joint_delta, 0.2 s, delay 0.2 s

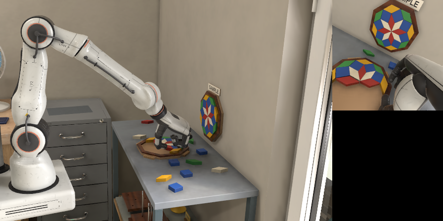R joints 12 2 126 36 25 -45, 589 -19 36, 2 22 -98, 100 -8 0, 22, tips 24 36 154, 24 97 157, 9 62 104, -14 57 93, -31 56 82. Torso joints 413. Base. Camera -21 -1311 618, 39 87 -28, 92 -40 3

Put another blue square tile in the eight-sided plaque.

R636526471550603281501t500499500i500500500m500500501r500500500l500500503 B500500500
